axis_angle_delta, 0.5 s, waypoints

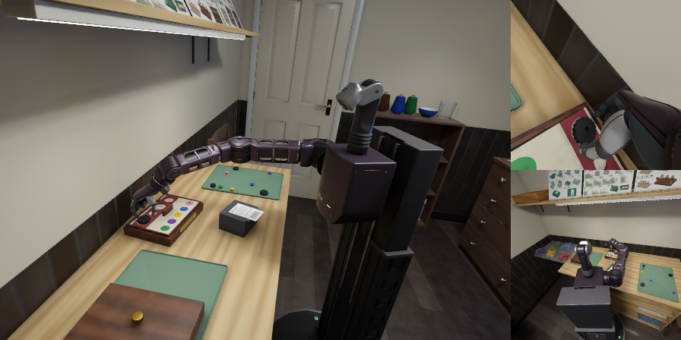R 710 -193 75, 0 0 -100, 99 -11 0, 32, tips 12 8 104, 13 70 105, 5 36 61, -8 34 53, -18 34 47. Base. Camera 566 743 669, -24 -88 -41, -97 22 8

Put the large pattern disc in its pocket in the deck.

position: -10.3 -4.8 2.9; rotation: -0.05 0.05 1.00 3.4; gripper: 3.1; thumb: 0.0 0.0 0.0; index: 0.0 -0.1 0.0; middle: 0.0 0.0 0.0; ring: 0.0 0.0 0.2; little: 0.1 -0.1 0.3
base: 0.0 0.0 0.0
